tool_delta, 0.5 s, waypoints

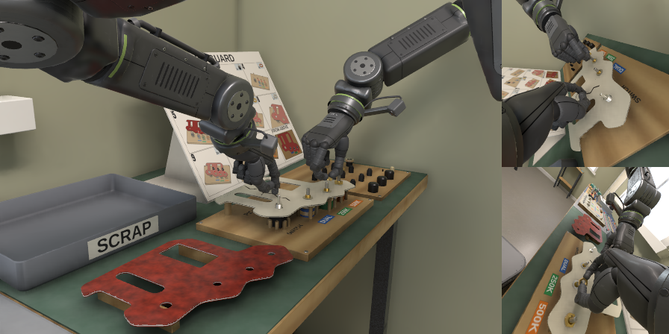R 130 225 735, -5 100 -4, -74 -6 -67, 3, tips 15 26 91, 16 47 90, 5 37 53, -9 36 47, -18 35 43. L 5 237 675, -9 99 11, -52 5 -85, 0, tips 27 -66 80, 24 -92 102, 5 -33 54, -8 -32 50, -19 -32 46. Base. Camera 273, 0 26 96, 100 -1 0

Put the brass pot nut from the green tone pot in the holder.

R484483477522501533497t500506497i501496499r500500500l500500500 L501505511494499501501t500500500i500521505m500500500r500500500l500500500 B500500500
